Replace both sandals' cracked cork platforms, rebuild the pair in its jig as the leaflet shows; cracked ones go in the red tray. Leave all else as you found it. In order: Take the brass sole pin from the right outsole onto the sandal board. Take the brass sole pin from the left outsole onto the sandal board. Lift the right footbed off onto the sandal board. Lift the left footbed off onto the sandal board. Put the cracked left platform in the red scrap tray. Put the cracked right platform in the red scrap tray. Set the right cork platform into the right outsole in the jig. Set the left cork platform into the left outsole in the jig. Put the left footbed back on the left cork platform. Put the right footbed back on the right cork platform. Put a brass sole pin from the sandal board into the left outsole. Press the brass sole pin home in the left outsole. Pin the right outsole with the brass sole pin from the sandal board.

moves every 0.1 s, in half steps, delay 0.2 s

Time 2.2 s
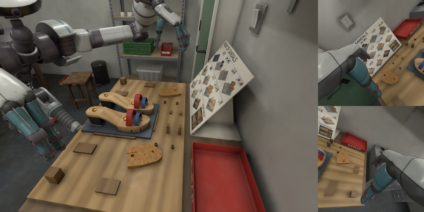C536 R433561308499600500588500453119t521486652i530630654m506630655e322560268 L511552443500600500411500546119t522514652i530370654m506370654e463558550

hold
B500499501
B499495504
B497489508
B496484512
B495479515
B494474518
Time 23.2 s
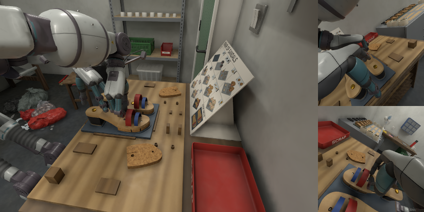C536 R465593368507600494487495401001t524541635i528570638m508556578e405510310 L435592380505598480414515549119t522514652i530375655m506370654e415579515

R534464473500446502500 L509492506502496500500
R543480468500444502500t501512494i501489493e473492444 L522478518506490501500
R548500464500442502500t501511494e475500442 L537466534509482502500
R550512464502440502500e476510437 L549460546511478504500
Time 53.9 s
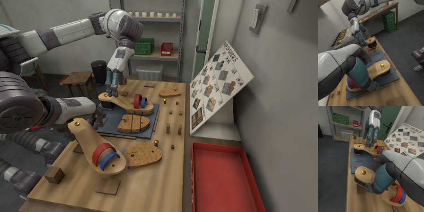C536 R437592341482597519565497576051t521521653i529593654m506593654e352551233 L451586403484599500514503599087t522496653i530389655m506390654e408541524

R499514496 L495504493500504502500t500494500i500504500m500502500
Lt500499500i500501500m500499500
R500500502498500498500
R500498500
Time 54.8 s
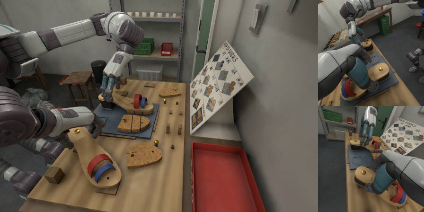C536 R437596338483597519569498572051t521521653i529593654m506593654e347553231 L449588399481598501520503598082t522493653i530391655m506390654e412541520

R500502500t501500500i499500500m501500500 L496524501498498500500t500496500i500504500m500505500
Rt500499500i499500500m501500500 L494532499t500496500m500505500
Ri499501500m500501500 L494530501t500496500i500504500m500505500
Rt500501500 L496518501t500496500i500504500m500505500
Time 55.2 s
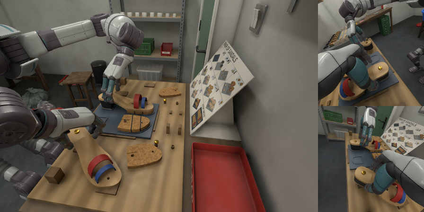C536 R437596338482596520569498572055t521519653i529594654m506594655e347553231 L448591399481598500519504598076t522490653i530393655m506394654e411543521

R500500498t500500499i500502500m500502500 Lt500496500i500504500m500505500
Rt500496500i500505500m500505500 L500502500t500496500i500504500m500505500
Rt500493500i501510500m500508500 Lt500496500i500505500m500505500
R502494500t500492500i501511500m500510500 Lt500496500i500505500m500505500
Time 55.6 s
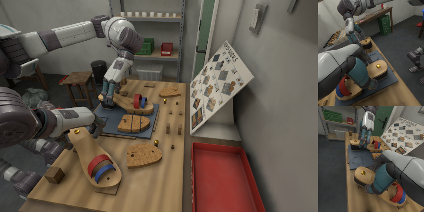C536 R437596338482596519569498572058t521518653i529596654m506596655e347553231 L448594399481598500519504598066t522486653i530398655m506400654e411545521

R504484497t500492500i501510500m500510500 Lt500496500i500505500m500505500
R505470493t500494500i500507500m500508500e500482502 Lt500496500i500505500m500505500
R507462493i500503500m500504500 Lt500496500i500506500m500499500
R503470495m500501500 Lt500493499i500505499m500502499
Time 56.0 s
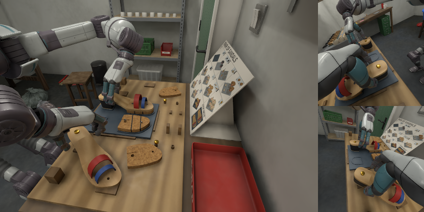C536 R437594338482596519569498572080t521508653i530609655m506608655e347553231 L448595399481598500519504598056t522482653i530404655m506405654e411545521

Ri500499500 Lt501473495i500516497m500509498
R500498500 Lt504457488i500528493m501516496
Lt505452484i500532491m501517495
Lt505450483i500534490m501519494
hold
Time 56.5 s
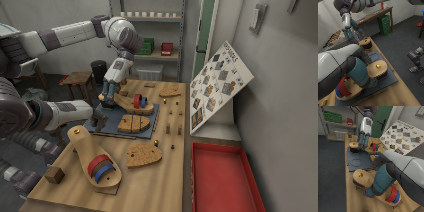C536 R438590337482596519569498572084t521506653i530610655m506610655e347550231 L448595399481598500519504598052t522479653i530407655m506406654e411544521

Li499534490
L500496500
L500490500
L500484500
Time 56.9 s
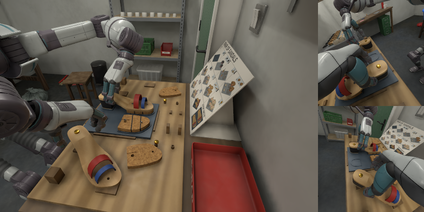C536 R438590337482596519569498572084t521506653i530610655m506610655e347550231 L448595399481598500519504598051t522478653i531407655m507406654e411544521

L500480500
L500478500
L498476500
L498480500
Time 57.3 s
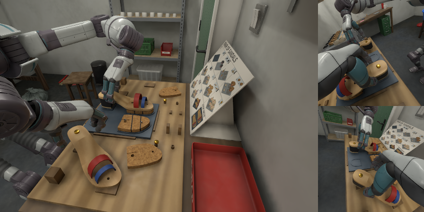C536 R438590337482596519569498572084t521506653i530610655m506610655e347550231 L448592399481598500519504598051t522478653i531407655m507406654e411544521

hold
hold
hold
hold
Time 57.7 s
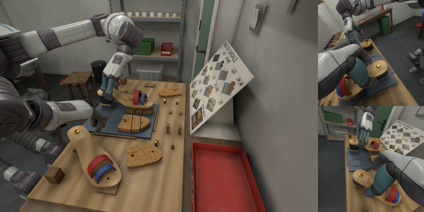C536 R438590337482596519569498572084t521506653i530610655m506610655e347550231 L448589400480598500519504598051t522478653i531407655m507406654e411543521

hold
R501490516497514496500 L502490520500494500500e485494515
R504482534493526495500 L504482544501488504500e469492532
R503476557488538492500e521458514 L503480571501484506500e454496549
R503480571486544490500e537444524 L504486587501482508500e445506555
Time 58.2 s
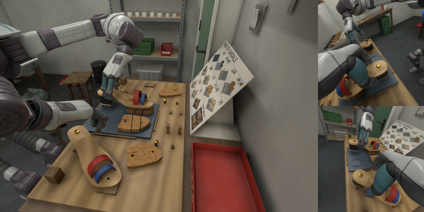C536 R438589337483597519571498570084t521506653i530610655m506610655e347549231 L448589400480598500518504598051t522478653i531407655m507406654e410543522

R507484582484550489500 L506498597500480508500e440512560
R506498588482554491500 L506514599502480510500
R510508588482554493500 L506524588502480510500
R511518579483550495500 L506530574501484508500
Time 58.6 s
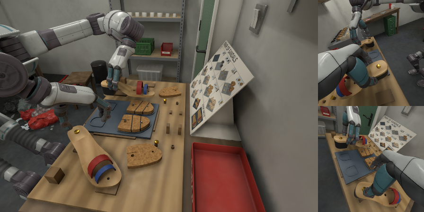C536 R440585350493599514588499547084t521506653i530610655m506610655e354539236 L449586416476597498506504600051t522478653i531407655m507406654e400543533

R510522563485542495500 L504530552501488504500
R505522548487534496500 L502528532500492502500
R501516526491520498500e543476545 L501520514
R500506510496508499500e519486523 L501512504
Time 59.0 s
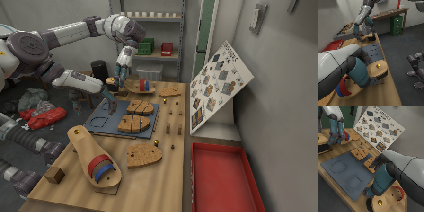C536 R442588365500600504599500514084t521506653i530610655m506610655e373530251 L450592432471595495494504600051t522478653i531407655m507406654e390548542

Le500494502
L500500498t506451483m500519495
hold
hold
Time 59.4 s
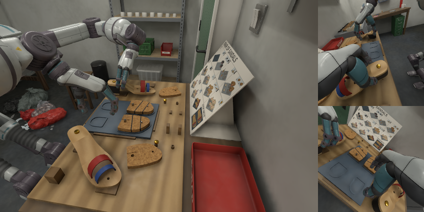C536 R443590369501600501600499505084t521506653i530610655m506610655e379527257 L450596434470595494492504600051t522478653i531407655m507406654e389550543

hold
hold
hold
hold
